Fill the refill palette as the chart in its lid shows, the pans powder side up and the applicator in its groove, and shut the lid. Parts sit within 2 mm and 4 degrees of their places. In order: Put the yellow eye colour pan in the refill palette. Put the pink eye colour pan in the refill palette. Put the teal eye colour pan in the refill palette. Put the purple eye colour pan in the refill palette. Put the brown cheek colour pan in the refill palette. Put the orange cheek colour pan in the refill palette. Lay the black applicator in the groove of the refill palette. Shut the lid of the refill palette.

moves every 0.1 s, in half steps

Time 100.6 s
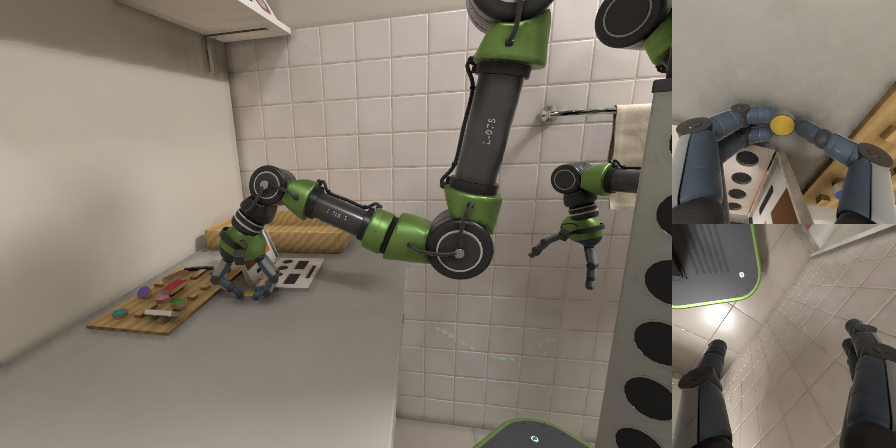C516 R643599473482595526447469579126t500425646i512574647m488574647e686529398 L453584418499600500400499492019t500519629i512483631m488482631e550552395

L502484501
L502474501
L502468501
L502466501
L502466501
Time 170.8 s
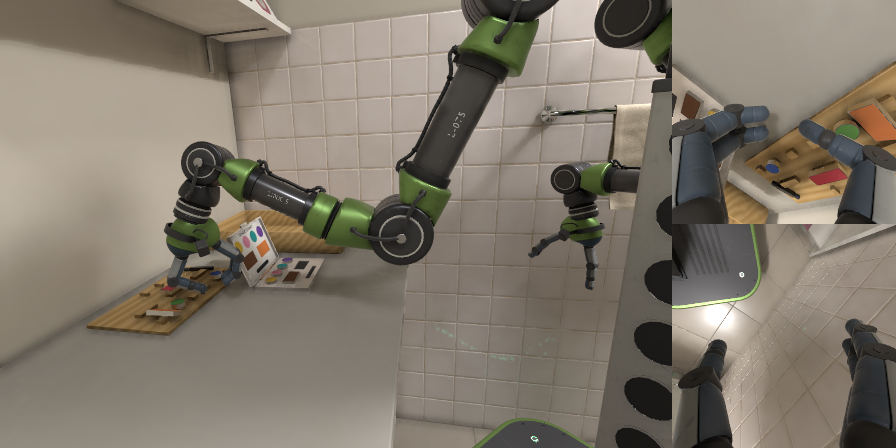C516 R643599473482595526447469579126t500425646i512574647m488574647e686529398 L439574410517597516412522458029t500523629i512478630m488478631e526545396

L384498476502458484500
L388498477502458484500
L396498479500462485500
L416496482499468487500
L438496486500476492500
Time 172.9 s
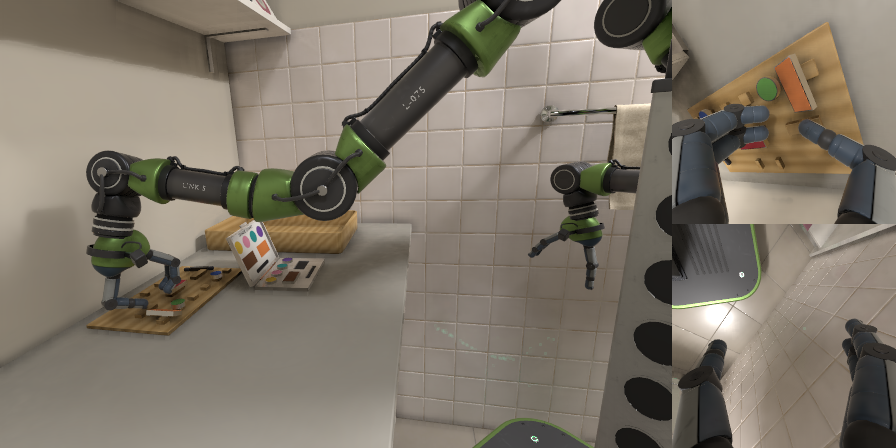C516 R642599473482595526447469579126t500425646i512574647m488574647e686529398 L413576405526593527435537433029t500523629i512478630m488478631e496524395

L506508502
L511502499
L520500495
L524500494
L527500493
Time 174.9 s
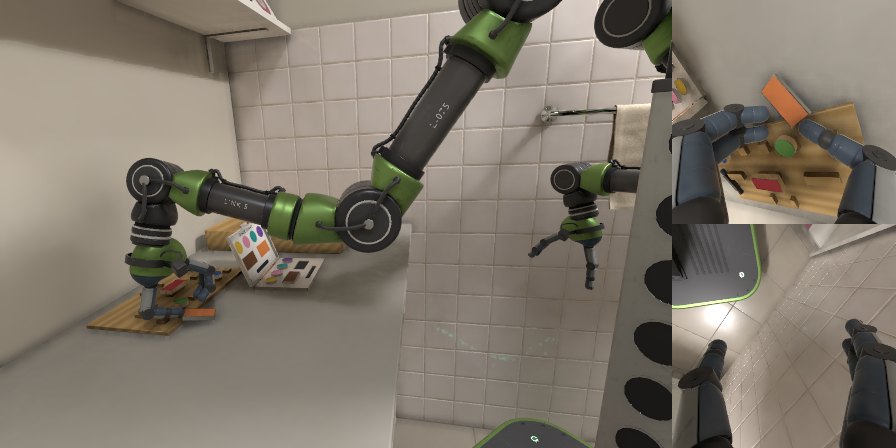C516 R643599473482595526447469579126t500425646i512574647m488574647e686529398 L431579401526593527435537433029t500523629i512478630m488478631e513538393

hold
hold
hold
L502486499
L502474499
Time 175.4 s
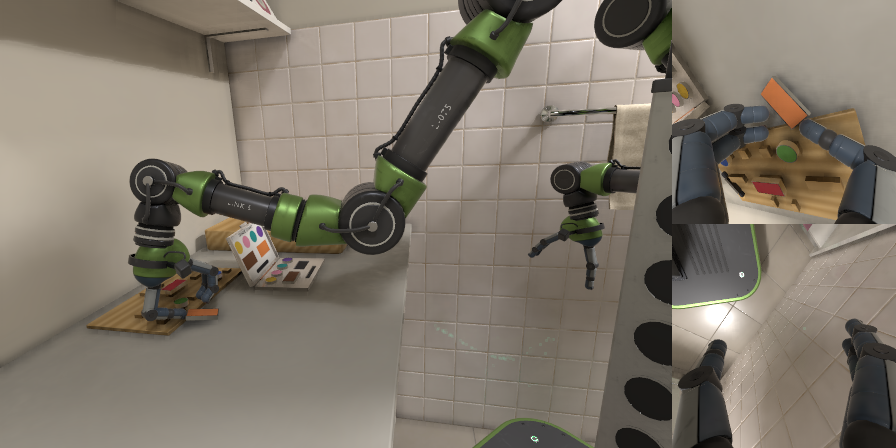C516 R642599473482595526447469579126t500425646i512574647m488574647e686529398 L432579400526593527435537433029t500524629i512478630m488478631e513538393

L502464499498498499500
L504466499496496501500t500502500i500498500m500498500
L504476499495492503500
L505488497493490502500t500501500
L505494497493490502500
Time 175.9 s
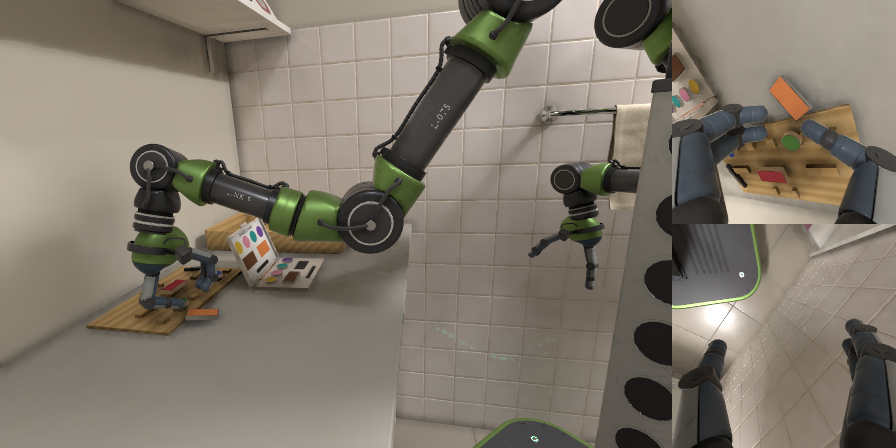C516 R642599473482595526447469579126t500425646i512574647m488574647e686529398 L432574400524594525438535430033t500526630i512476631m488476631e513538393

L505496497491490502500
L505498495491490504500
L505500495491488504500
L505500495491488504500
L505498495493488504500
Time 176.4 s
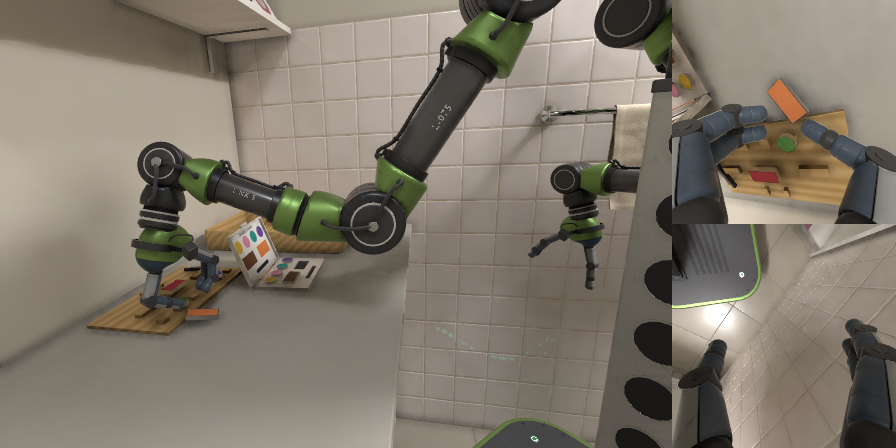C516 R642599473482595526447469579126t500425646i512574647m488574647e686529398 L433574399520596521443529424033t500526630i512476631m488476631e514539394

L505498495493490504500
L505498497493490504500
L505500497491490504500
L505500497491488504500
L503500495491488504500
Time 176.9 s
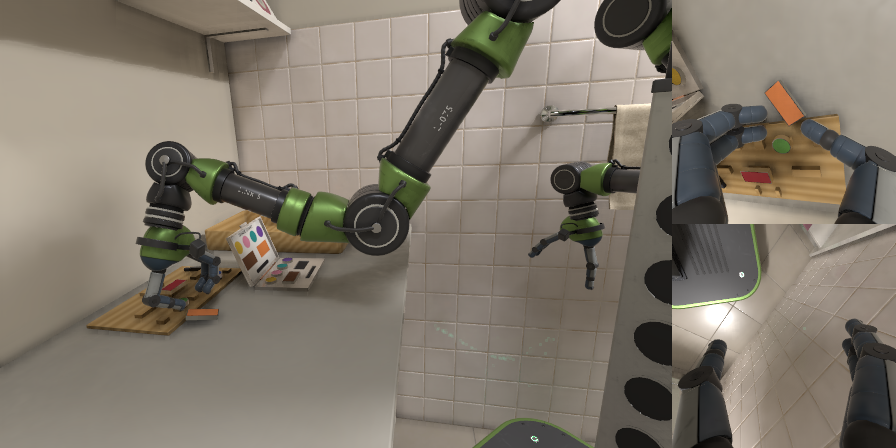C516 R643599473482595526447469579126t500425646i512574647m488574647e686529398 L433574398516597517448523418033t500526630i512476631m488476631e516540395

L503498495493488504500
L503498495493488504500
L505498495493490504500
L505498495493490504500
L505498497493490504500
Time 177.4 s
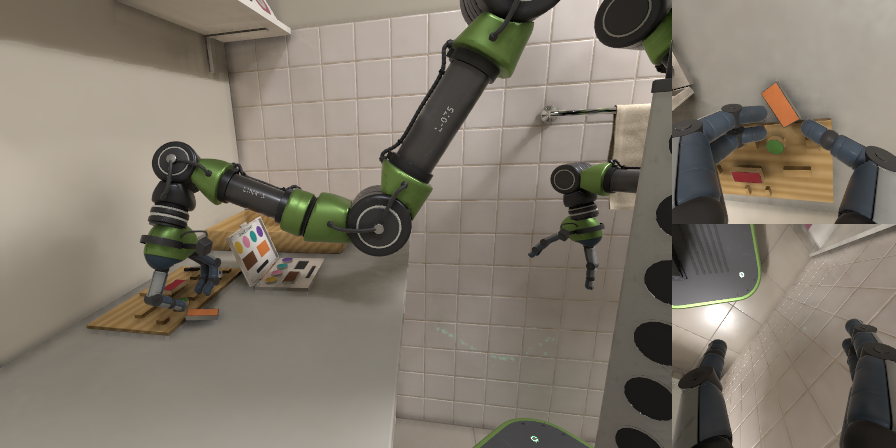C516 R642599473482595526447469579126t500425646i512574647m488574647e686529398 L434574397513598513454517413033t500526630i512476631m488476631e517540396

L505498497493488504500
L505500497493488504500
L505500495493488504500
L505500495493488504500
L505498495493488504500
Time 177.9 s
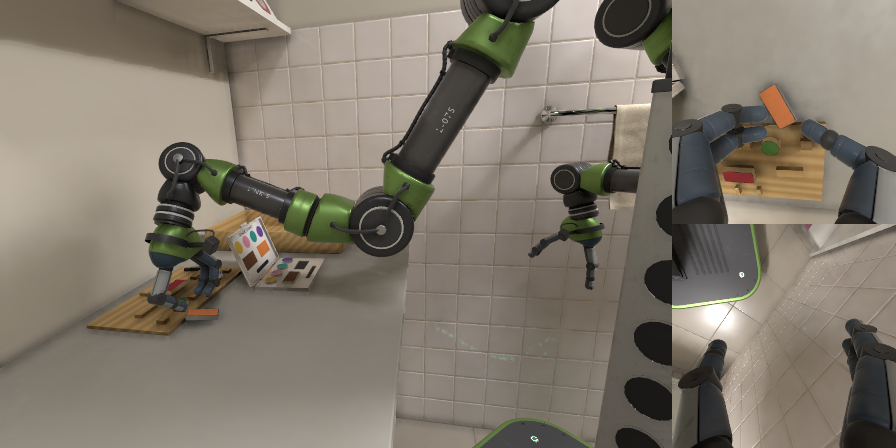C516 R643599473482595526447469579126t500425646i512574647m488574647e686529398 L434575396509599509461512409033t500526630i512476631m488476631e518541396

L505498495495488505500
L505498495495488505500
L505500495494488507500
L505500497492488506500
L505500497492488506500
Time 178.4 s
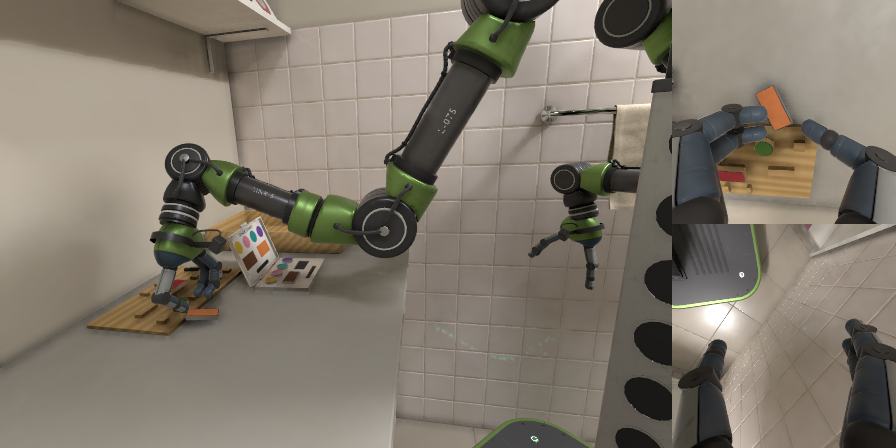C516 R643599473482595526447469579126t500425646i512574647m488574647e686529398 L435575395505600505469506405033t500526630i512476631m488476631e520542397

L503498497493490504500
L505498495495490505500
L505498495495490505500
L505500497495490505500
L503500497497492505500
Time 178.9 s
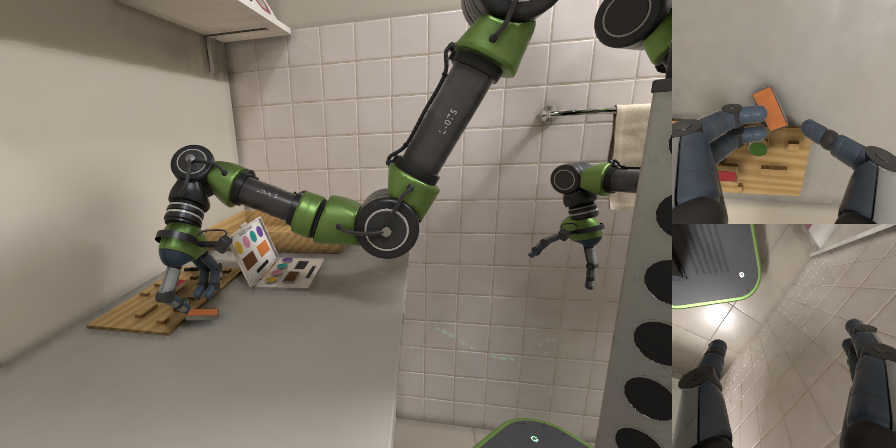C516 R643599473482595526447469579126t500425646i512574647m488574647e686529398 L435575395501600501475501403033t500526630i512476631m488476631e521542398

hold
L502498499
L502498501500500500500
hold
L502498501
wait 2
L502498501499496502500t500502500i500498500m500498500
L503498503499492504500
